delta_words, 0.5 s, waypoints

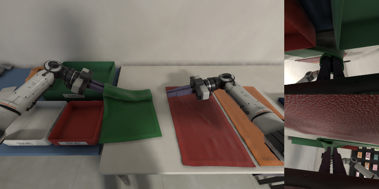R 141 416 411, -95 31 0, 1 0 -100, 7. L -149 403 409, 86 52 0, 0 0 100, 7. Base. Head 0 46. Camera 1286, 0 72 70, 100 0 0

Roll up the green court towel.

R left 91 up 9 away 14 tipaway 0 open 1 L right 0 open 1 E500500
